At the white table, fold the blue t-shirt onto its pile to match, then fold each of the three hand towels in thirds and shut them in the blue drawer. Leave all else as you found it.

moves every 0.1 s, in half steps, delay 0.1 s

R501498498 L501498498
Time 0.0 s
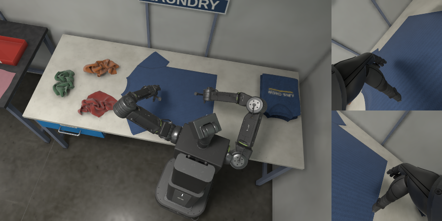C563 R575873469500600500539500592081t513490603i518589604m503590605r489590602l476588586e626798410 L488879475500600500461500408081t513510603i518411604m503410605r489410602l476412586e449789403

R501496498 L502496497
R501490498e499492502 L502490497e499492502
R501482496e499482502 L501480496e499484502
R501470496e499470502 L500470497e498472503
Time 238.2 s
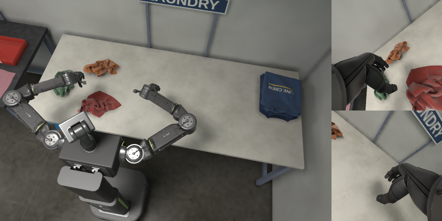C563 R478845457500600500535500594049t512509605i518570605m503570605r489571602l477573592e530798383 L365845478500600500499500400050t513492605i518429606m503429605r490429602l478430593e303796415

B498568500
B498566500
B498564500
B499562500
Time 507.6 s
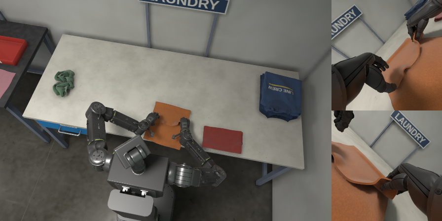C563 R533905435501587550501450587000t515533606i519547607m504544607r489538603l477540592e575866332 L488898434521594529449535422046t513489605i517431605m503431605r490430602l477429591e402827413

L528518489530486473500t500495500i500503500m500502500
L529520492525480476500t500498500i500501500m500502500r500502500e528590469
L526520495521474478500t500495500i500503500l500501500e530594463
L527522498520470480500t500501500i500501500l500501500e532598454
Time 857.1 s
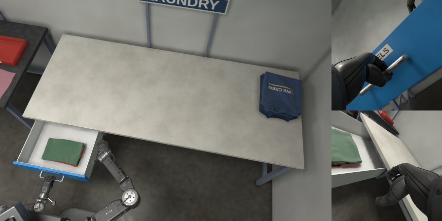C563 R401902383497600508459492591060t512503604i518576605m504576605r489576602l477577591e457853299 L311948348515557581489582444000t513464602i519459604m505462603r490461602l477452591e235910281

L508496536
L509496542i497515493m499504498
L510498547i497516492
L510498550m500504498l501501500
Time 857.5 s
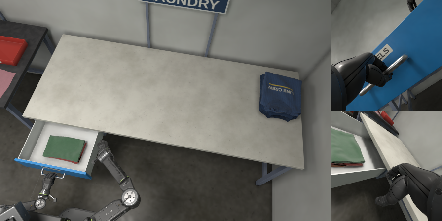C563 R401902383497600508459491591060t512503604i518576605m504576605r489576602l477577591e457853299 L312948353515557581489582444000t513464602i518459605m503463602r490462601l477453591e237911283

L510498550
L509498549t505477488i498517491
L509498549l500501500
L509496549i498517491m500504498
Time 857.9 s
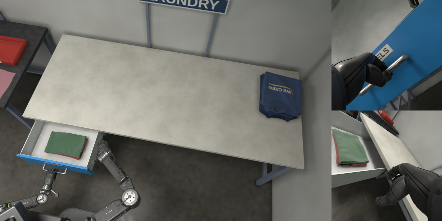C563 R401902383497600508459491591060t512503604i518576605m504576605r489576602l477577591e457853299 L314948361515557581489582444000t513464602i517459605m504463602r490462601l477452591e239913287

L509496549
L509496549l501502499
L509498549r500500501
L509498549
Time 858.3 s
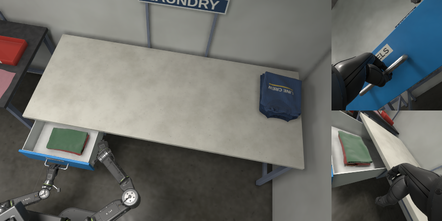C563 R401902383497600508459492591060t512503604i518576605m504576605r489576602l477577591e457853299 L315948369515557581489582444000t513464602i517459605m503464602r490463601l477453591e242914290

L509496549r500501500e517504530
L509496549r500502499e516502532
L509496549l500501500
L509496549
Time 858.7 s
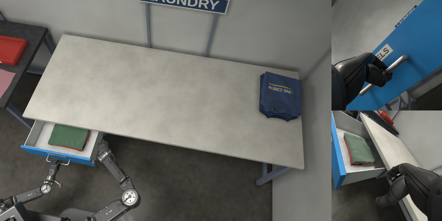C563 R401902383497600508459491591060t512503604i518576605m504576605r489576602l477577591e457853299 L317948378515557581489582444000t513464602i517459605m503465602r489463602l477453591e245915296

L509496549
L509496549l501502500
L509496549
L509498549i498517491
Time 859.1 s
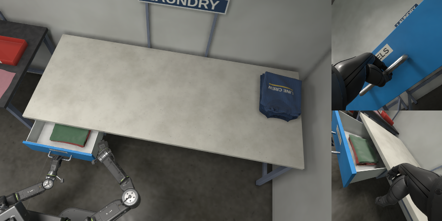C563 R401902383497600508459491591060t512503604i518576605m504576605r489576602l477577591e457853299 L318948385515557581489582444000t513464602i517459605m503465602r489463602l477453591e248916299

L509496549t505477489l500503499
L509496549
L509496549
L509498549t505476488l501503499
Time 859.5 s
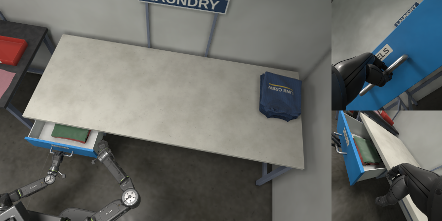C563 R401902383497600508459491591060t512503604i518576605m504576605r489576602l477577591e457853299 L320948393515557581489582444000t513465602i518459605m503465602r489463602l476454591e252917303

L509498549
L507498548i497518491
L509496549
L509496549
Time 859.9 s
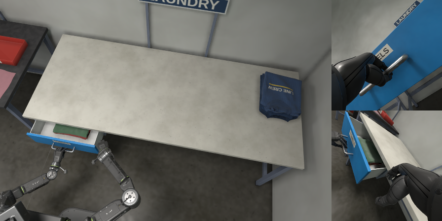C563 R401902383497600508459491591060t512503604i518576605m504576605r489576602l477577591e457853299 L321948400515557581489582444000t513464602i518459605m503465602r489463602l476454591e256917307

L509498549i497519490
L509498549
L508498546r501500500
L508498546l501503499e528490536
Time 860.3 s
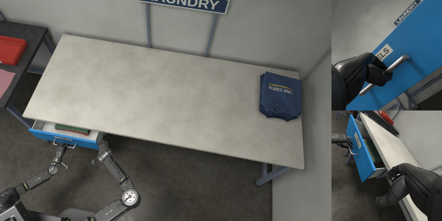C563 R401902383497600508459491591060t512503604i518576605m504576605r489576602l477577591e457853299 L323948408515557581489582444000t513465602i518459605m503465602r489463602l477454591e260917311

L507498548
L507498548
L506496542
L506496535
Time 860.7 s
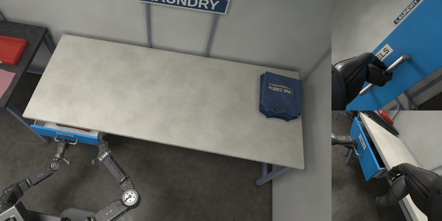C563 R401902383497600508459491591060t512503604i518576605m504576605r489576602l477577591e457853299 L324948416515557581489582444000t513465602i518459605m503465602r490463602l477454591e264916317

L504498528
L504498528
L502498527
L502498527
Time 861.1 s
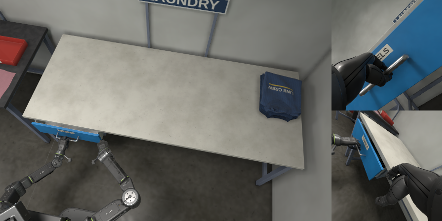C563 R401902383497600508459491591060t512503604i518576605m504576605r489576602l477577591e457853299 L325948421515557581489582444000t513465602i518459605m503465602r490463602l477454591e268915320

L504498525
L504496525
L503498522
L501498518r499499500l502503499
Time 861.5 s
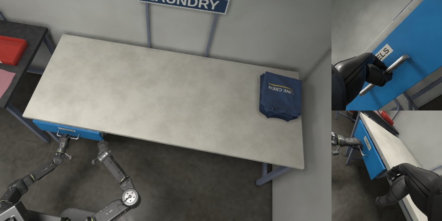C563 R401902383497600508459491591060t512503604i518576605m504576605r489576602l477577591e457853299 L326948425515557581489582444000t513465602i518459605m503465602r490463602l477454591e271914323

L501498516
L499498514
L499498514t505477489r501503498l501502499
L500496513
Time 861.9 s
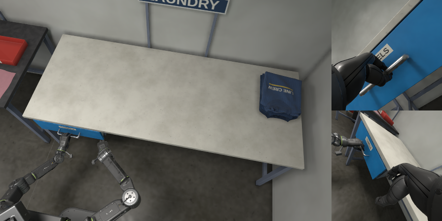C563 R401902383497600508459491591060t512503604i518576605m504576605r489576602l477577591e457853299 L327948428515557581489582444000t514465602i518459605m503465602r490462601l477454591e274913325

hold
Lr500501500
L498498499
hold
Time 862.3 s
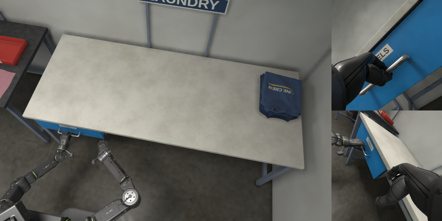C563 R401902383497600508459491591060t512503604i518576605m504576605r489576602l477577591e457853299 L327948430515557580489582444000t514465603i518459605m503465602r490463601l477454591e275912326

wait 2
L498498499
L499498502
L498498503
L499498504
L499498504
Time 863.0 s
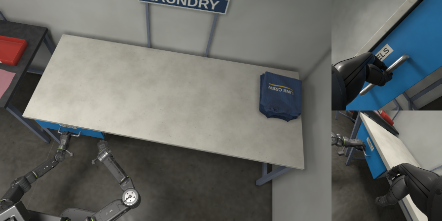C563 R401902383497600508459491591060t512503604i518576605m504576605r489576602l477577591e457853299 L327948430515557580489582444000t514465603i518458605m503465602r490463601l477454591e276912327

L499498504
Lr501502499l500502499
hold
hold
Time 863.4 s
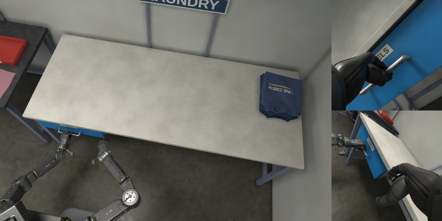C563 R401902383497600508459491591060t512503604i518576605m504576605r489576602l477577591e457853299 L327948431515557580489582444000t514465603i518458605m503465602r490463601l477454591e277911328

L497498500
L498498503
L499498504
L499498504
Li497520489r500501499
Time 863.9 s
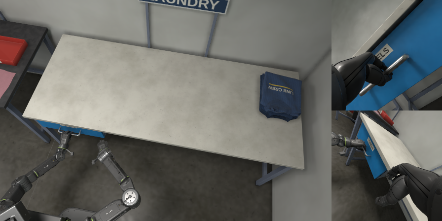C563 R401902383497600508459491591060t512503604i518576605m504576605r489576602l477577591e457853299 L327948432515557580489582444000t514465603i518459605m503465602r491464601l477454591e278911328

hold
L498496503
Ll500501500
hold
Lr500499500
Lt502488495i498510495m500501499
L498496499t500501500i500500501m500501500r500501500l500500499
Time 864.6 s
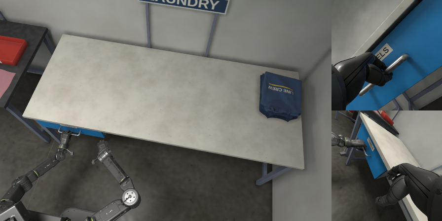C563 R401902383497600508459491591060t512503604i518576605m504576605r489576602l477577591e457853299 L327948432515557581489582444000t513465603i518459605m503465602r490464600l477455591e278911328

Li501499500m500499500r500499500l500499500
Lt500501500i502499500m500498500r500498500l500497500
L498498496t500501500i501498500m499497500r500497500l500497500
Lt500501500i501495501m499496500r500497500l500497500
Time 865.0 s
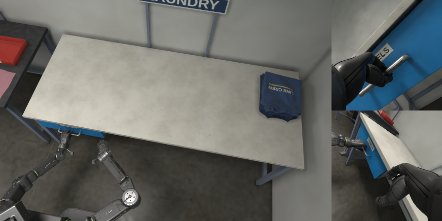C563 R401902383497600508459491591060t512503604i518576605m504576605r489576602l477577591e457853299 L327948432515557581489582444000t514468603i518458605m503464602r490463600l477453591e278911328

Lt499509500i501487499m498485502r499489501l500492501
Lt499512501i501484499m500489502r498484503l499492501
L500498497t499508501i500487499m500489502r499488502
Lt500502501i499497500m501493502r500493501
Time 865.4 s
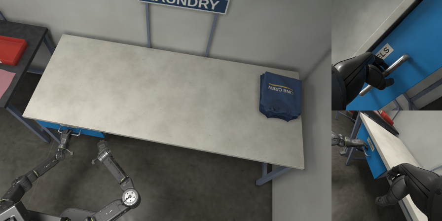C563 R401902383497600508459491591060t512503604i518576605m504576605r489576602l477577591e457853299 L327948432515557580489582444016t513478604i519445605m502452604r489449602l477445591e278911328

Lt500501500i499499500m501492501r501494500l500496500
L500496497
hold
hold
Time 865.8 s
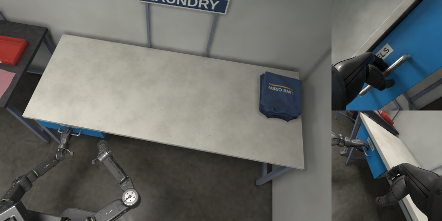C563 R401902383497600508459491591060t512503604i518576605m504576605r489576602l477577591e457853299 L327948432515557580489582444024t513479604i518443605m503443605r490442602l477441592e278911328

Lt500503500i500497500m500496500r500497500l500497500
L498498496
L499498494t500505500i500495500m500495500r500495500l500494500
L498496493l500496500
L499496492t500505500i500495500m500495500r500495500l500495500
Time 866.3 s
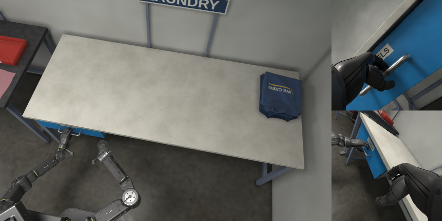C563 R401902383497600508459491591060t512503604i518576605m504576605r489576602l477577591e457853299 L327948432515557580489582444031t513482604i518439605m503439605r490439602l477437592e277911328

L497496490t500504500i500496500r500496500l500496500
L498496489t500505500i500495500m500495500r500495500l500496500
L497492488l500497500
L496488482t500504500i500496500m500496500r500496500
